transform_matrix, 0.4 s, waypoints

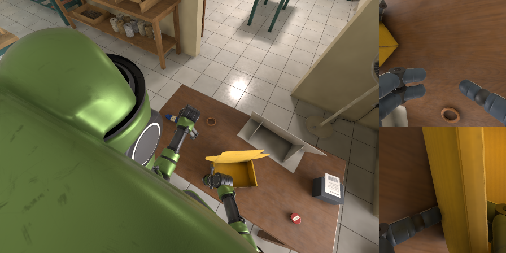R 317 71 788, 33 -5 -94, 63 -74 25, 3, tips 0 -8 125, 12 11 130, -12 12 130. L 374 339 952, 1 -26 -96, -3 96 -26, 40, tips 0 29 130, 12 -28 130, -12 -28 131. Base. Camera 79 47 1810, 35 34 -88, 70 -72 0
right matrix: 0.705 0.628 0.328 0.317 0.676 -0.735 -0.046 0.071 0.212 0.255 -0.943 0.788; gripper: 0.003; thumb: 0.000 -0.008 0.125; index: 0.012 0.011 0.130; middle: -0.012 0.012 0.130
left matrix: -1.000 -0.026 0.009 0.374 -0.027 0.965 -0.262 0.339 -0.002 -0.262 -0.965 0.952; gripper: 0.040; thumb: 0.000 0.029 0.130; index: 0.012 -0.028 0.130; middle: -0.012 -0.028 0.131
base: 0.000 0.000 0.000

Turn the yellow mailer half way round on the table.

right matrix: 0.951 0.156 0.265 0.367 0.214 -0.955 -0.206 0.106 0.221 0.252 -0.942 0.788; gripper: 0.000; thumb: 0.000 0.005 0.115; index: 0.012 -0.002 0.122; middle: -0.012 0.001 0.125
left matrix: -1.000 -0.030 0.005 0.374 -0.031 0.964 -0.265 0.338 0.003 -0.265 -0.964 0.953; thumb: 0.000 0.027 0.129; index: 0.012 -0.029 0.130
base: 0.000 0.000 0.001
